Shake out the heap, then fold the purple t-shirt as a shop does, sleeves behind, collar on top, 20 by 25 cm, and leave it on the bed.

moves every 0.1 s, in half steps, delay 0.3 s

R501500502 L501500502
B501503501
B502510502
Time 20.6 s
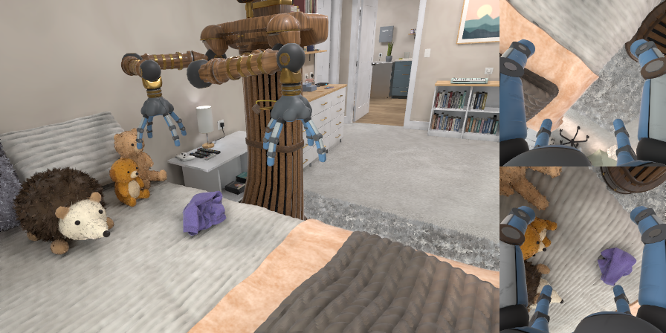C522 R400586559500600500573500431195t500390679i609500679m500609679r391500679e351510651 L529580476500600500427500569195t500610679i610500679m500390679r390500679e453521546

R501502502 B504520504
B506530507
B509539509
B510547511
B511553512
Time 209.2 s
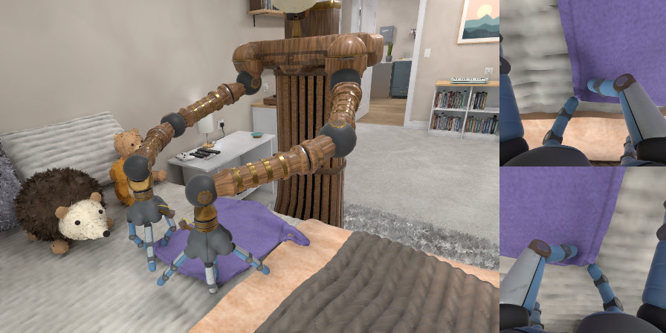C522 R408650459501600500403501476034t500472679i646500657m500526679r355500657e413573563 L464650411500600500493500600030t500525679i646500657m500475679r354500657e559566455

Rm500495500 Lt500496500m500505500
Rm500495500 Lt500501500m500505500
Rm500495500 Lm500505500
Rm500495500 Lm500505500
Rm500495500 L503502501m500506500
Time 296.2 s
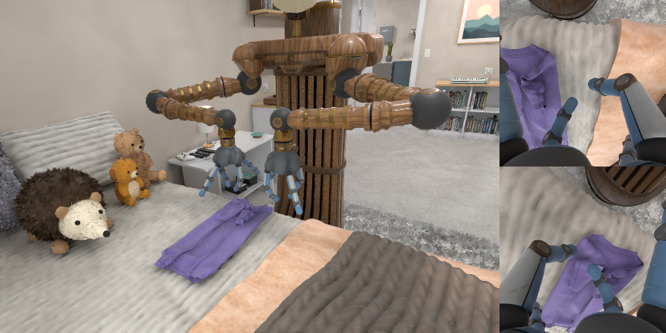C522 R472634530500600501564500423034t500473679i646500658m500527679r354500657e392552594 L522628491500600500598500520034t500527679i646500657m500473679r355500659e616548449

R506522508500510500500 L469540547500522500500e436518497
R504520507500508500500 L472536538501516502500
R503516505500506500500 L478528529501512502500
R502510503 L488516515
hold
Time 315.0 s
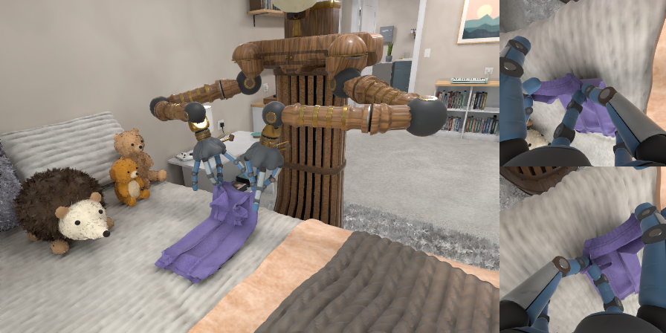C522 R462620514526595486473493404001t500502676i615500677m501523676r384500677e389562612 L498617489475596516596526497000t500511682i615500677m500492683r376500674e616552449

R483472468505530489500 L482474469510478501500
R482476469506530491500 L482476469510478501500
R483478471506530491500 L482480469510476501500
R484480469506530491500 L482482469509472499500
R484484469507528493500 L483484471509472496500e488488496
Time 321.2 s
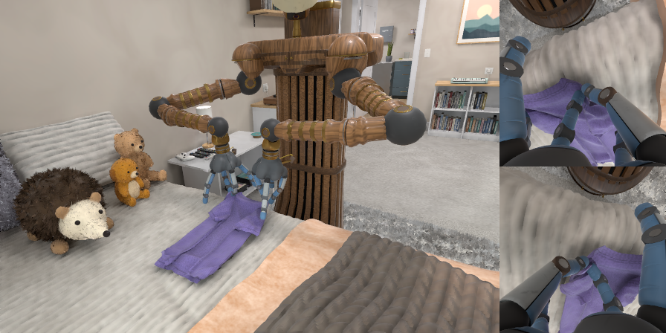C522 R470642531508600496547493412001t500502676i615500677m500523676r384500677e390561605 L509640506492600505598508480000t500511682i615500677m500492683r376500674e601558448

R506514508 L506512508e490496499
L502506503499500498500
hold
hold
hold
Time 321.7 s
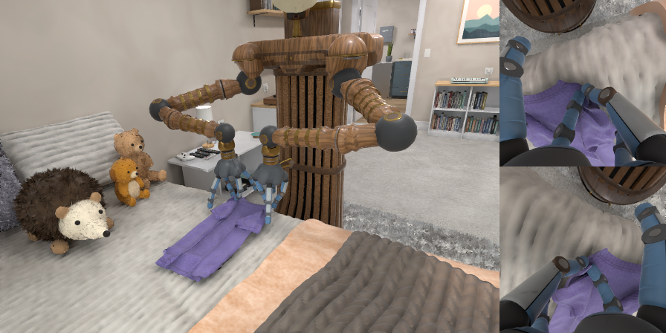C522 R472649535504600499557497418001t500502676i615500677m500523676r384500677e391563602 L511647510497600503599503484000t500511682i615500677m501492683r376500674e597562448

Rt500503497i503500498m500490495r498500499 L503500501t500483490i503500499m499522488r497500498
R498500501t500490501i515500492m500497499r486500492 Lt500496494i515500492m499506494r486500491
Rt500478503i522500487m500504502r479500488 L503500501t500513498i521500488m499485499r479500485
R498500504t500472503i526500483m500508503r478500487 L503498501t500515498i520500487m499479499r481500486
Rt500478502m500509504r481500487 Lt500517499i516500489m499473500r489500491
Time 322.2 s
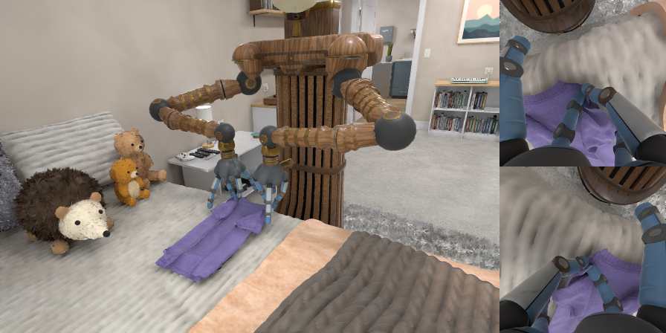C522 R472649535504600499557497418002t500501676i617500677m500522676r383500677e391563602 L511647510497600502599503484000t500511682i617500677m501492683r377500675e596561448

R499500503t500487501i511500491r489500491 Lt500508499i512500490m500487498r495500496
Ri504500496m500502501 Lm500496498r495500496
R501500502r497500497 Lt500499500i503500497m500502498
Rr496500496 Li503500497m500502500r495500496
Li503500497
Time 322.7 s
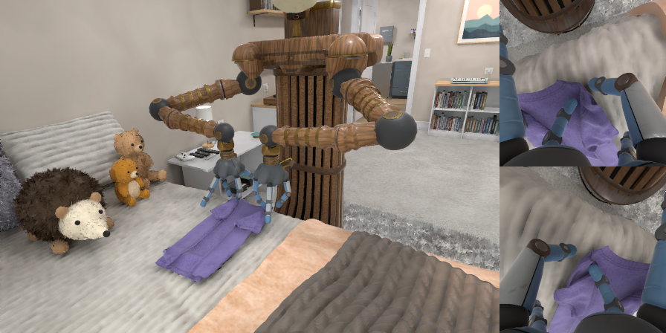C522 R472648535504600499557497418039t500471679i645500658m500530679r357500660e391563603 L512647510497600502599503484037t500528679i644500660m500471680r360500663e597561448

hold
Rr495500496
Li503500497r498500498
Rr497500497 Li503500497
Li506500495
Li507500494
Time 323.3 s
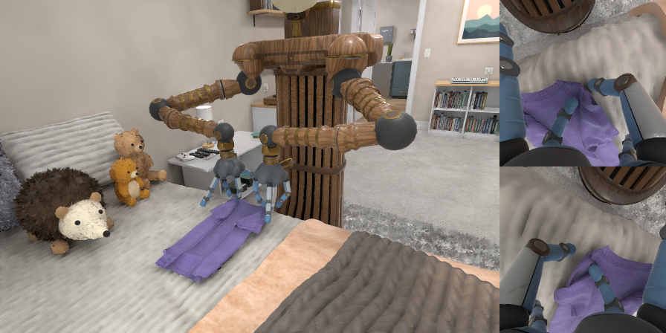C522 R472648535504600499557497418040t500470679i646500657m500530679r355500659e391563603 L512647510497600502599503484034t500527679i640500663m500473679r356500659e597561448

R501498502498498501500t500498500m500503500 L503498501
R503486498499498503500t500495500m500506500 L503488501
R507470496501500504500t500495500 L503478501497498499500
R508462494503502505500e500464471 L503470501496496498500
R503460493503504505500 L506464494497494495500
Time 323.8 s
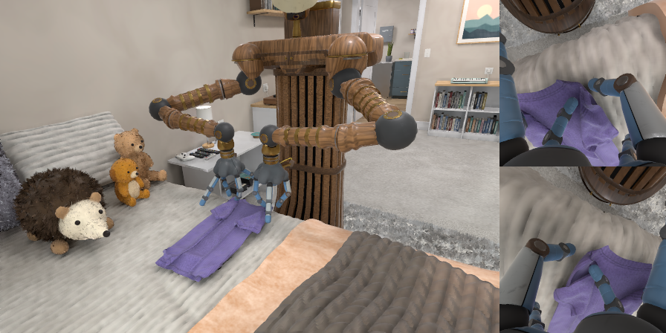C522 R472647535503600498557497418042t500469679i646500657m500531679r354500657e391562603 L512646510497600502599503484034t500527679i645500658m500473679r356500659e597561448

R489462491502514503500 L516462473498486497500
R475468488501526502500 L524466450500476500500
R469478482500532500500 L529472435500470500500
R470490477500532500500 L528480431500468500500e570476504
R473498477500532500500 L523490434500468500500e561480505
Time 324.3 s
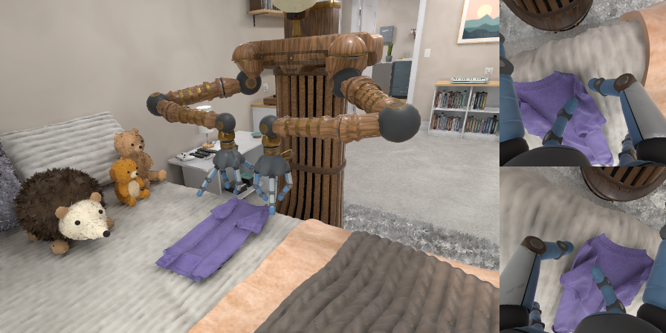C522 R470637533499600500550500414051t500465679i646500657m500535679r354500657e391555597 L514636505499600500600501493034t500527679i646500658m500473679r356500659e598555447

R474500479498532501500 L519496439500470500500
R477502479498530501500 L516496441499468498500
R479504480500530500500 L513496443499468498500
R479504480500530500500e501500497 L511498447500468500500
R479504480498530501500e501498497 L509500448500468500500
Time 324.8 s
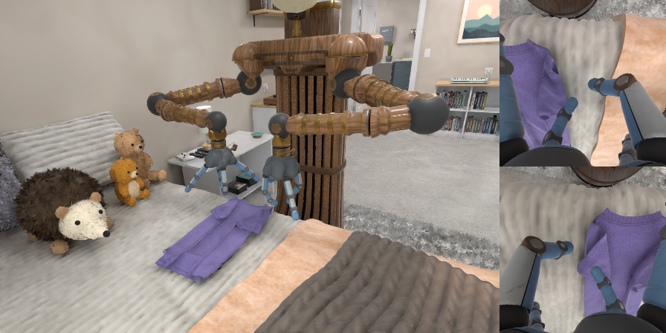C522 R462634527500600500521500402051t500465679i646500657m500535679r354500657e390556600 L521632487499600500597501524034t500527679i646500658m500473679r356500659e617551449

R482506481498530501500e501502497 L507500452498468501500
R483506482498530501500 L507500457497468499500
R486508483500528500500 L504502459499468498500
R486510483500528500500 L502502460500468500500
R486512483498528501500 L503502465498468501500e508496502
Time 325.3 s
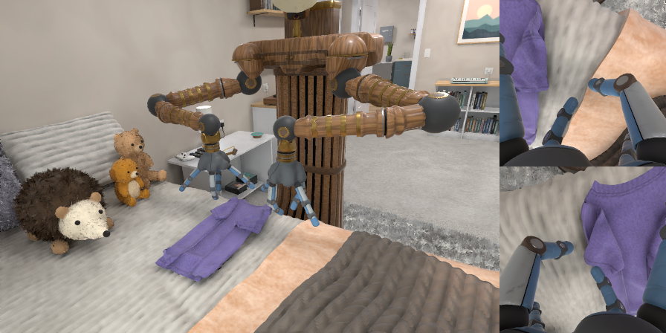C522 R457635520500600500491500400051t500465679i646500657m500535679r354500657e390557600 L523631472499600500585500553034t500527679i646500658m500473679r356500659e625551451

R488514482498528501500 L502500467498470501500
R492514484500524500500 L499500474500472500500
R494512487500522500500 L497500478500476500500
R496510491498516501500 L497500485500482500500
R496508493498512501500 L499502491499486498500
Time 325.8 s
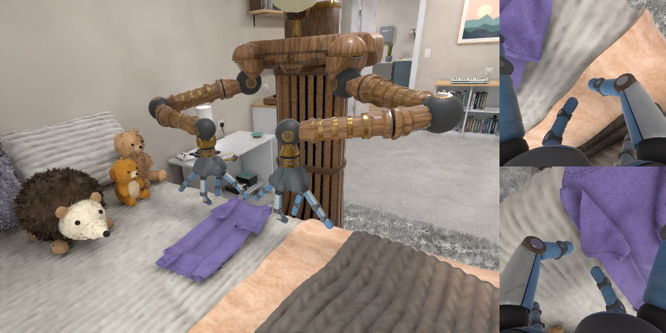C522 R453638515500600500464500407051t500465679i646500657m500535679r354500657e391561599 L524631461499600500565500576034t500527679i646500658m500473679r356500659e628552452

R499506498 L499502496
L500500500498498501500
hold
hold
hold
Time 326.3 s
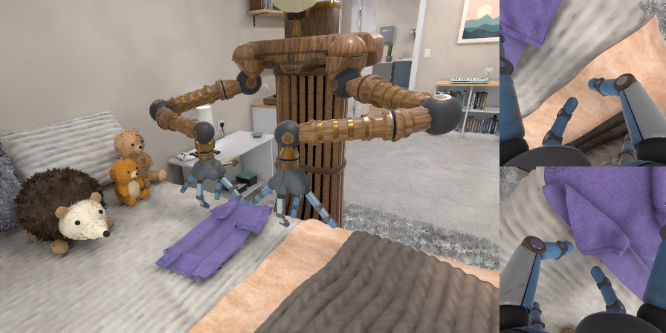C522 R452640512499600500453500411051t500465679i646500657m500535679r354500657e392563597 L524631457500600500554500584034t500527679i646500658m500473679r356500659e627553452

hold
L499502503
hold
L499500503
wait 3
R499502498500502500500t500505500m500494500
R498504497501502497500
R498508497502502496500t500505500
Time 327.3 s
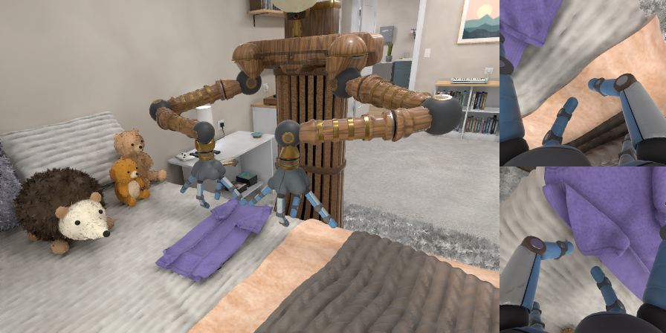C522 R452640513499600500454500411051t500465679i646500657m500535679r354500657e392564597 L523631458499600500554500584034t500527679i646500658m500473679r356500659e628553452

R496512498502504496500t500502499m500497499e501498494
R496514498504504495500t500506498i498500502m500492497r503500503
R496516498504504495500t500501499i500500501m500498499r500500501
R499522498t500505498i498500502m500492497r503500503
R500526500t500508497i493500506m500488495r505500505
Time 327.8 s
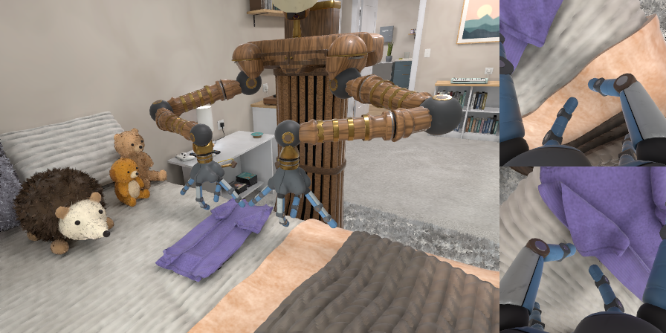C522 R451642511502600502451503413040t500470679i646500657m500530679r354500657e393564597 L523631458499600500554500584034t500527679i646500658m500473679r356500659e628553452

R501524502t500499501i500500499m500501501r499500499
R501520502t500502500i498500501m500497499r500500499
R499516503t500495503i505500496m500509504r496500496
R499512503i503500498
Ri503500498
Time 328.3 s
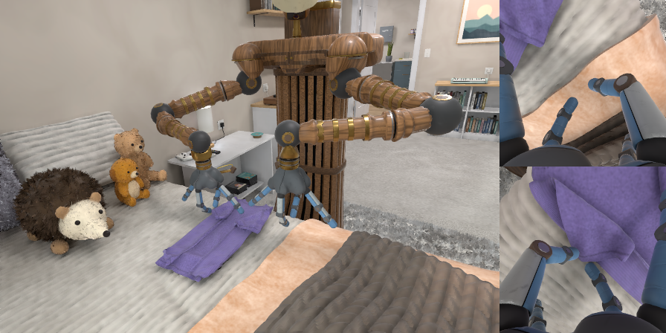C522 R451648511504600504450505413025t500476677i642500661m500521676r357500660e393568596 L523631458499600500554500584034t500527679i646500658m500473679r356500659e628553452

hold
Rt500499500
R499502503
hold
R501502502
R501502502
R501504502
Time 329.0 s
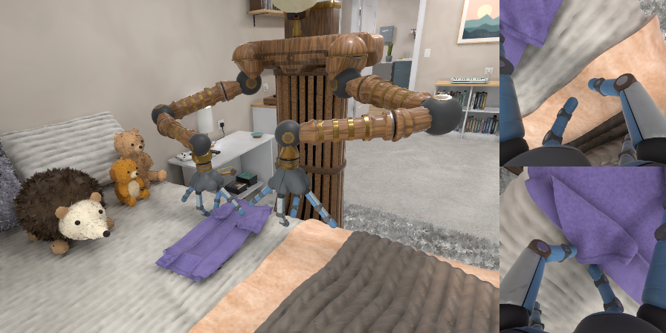C522 R451650511504600503450505413036t500472679i646500657m500527679r355500658e394569597 L523631458499600500554500584034t500527679i646500658m500473679r356500659e628553452

R501506502
R499506503
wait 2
R502506503
hold
Rm500502501
Rm500502502
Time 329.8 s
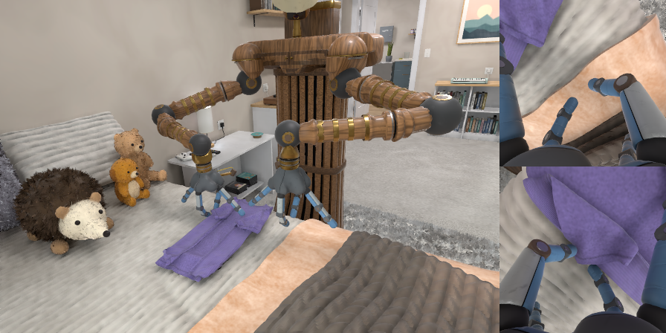C522 R451650511504600503450504413035t500472679i646500657m500527678r355500658e394570597 L523631458499600500554500584034t500527679i646500658m500473679r356500659e628553452

hold
Rm501502502
hold
R499508503
Rm501503502
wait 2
Rt500505500m500497501
Rm500496501
R502506503t500505500
Rt500505500m500495500
Rt500505500m500495500
Rt500505500
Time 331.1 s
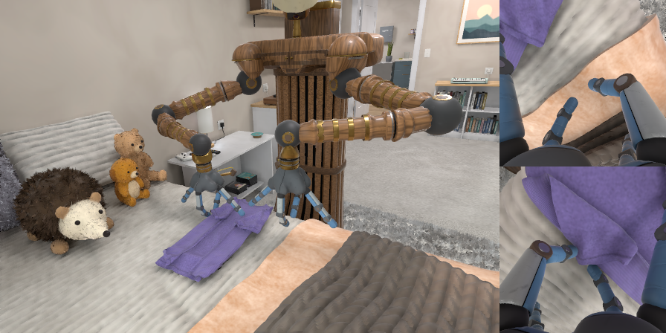C522 R451650510503600503450504413029t500476679i646500657m500525679r355500658e394570597 L523631458499600500554500584034t500527679i646500658m500473679r356500659e628553452

R501504504t500505500m500496501
Rt500505500m500496501
Rt500505500m500496501
R501506504t500505500m500495500
Rt500505500m500495500
